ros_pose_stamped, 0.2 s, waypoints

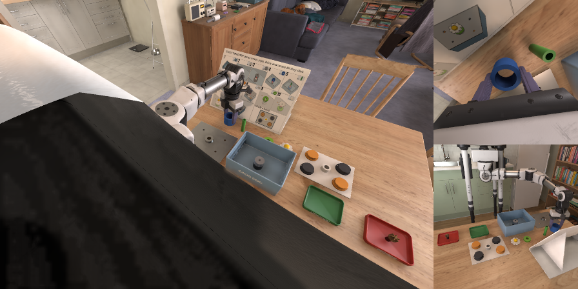R 747 374 53, 1 0 -100, -31 -95 0, 55. Base. Camera 229 47 589, 49 39 -78, 62 -78 0
pose: {position: {x: 0.7469, y: 0.3745, z: 0.0529}, orientation: {x: -0.988, y: 0.154, z: -0.003, w: 0.002}}
gripper: {position: 0.0551}
base: {forward: 0.0000, left: 0.0000, turn_left: 0.000}

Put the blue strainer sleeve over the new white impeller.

pose: {position: {x: 0.7469, y: 0.3747, z: 0.0531}, orientation: {x: -0.988, y: 0.155, z: -0.002, w: 0.001}}
gripper: {position: 0.0454}
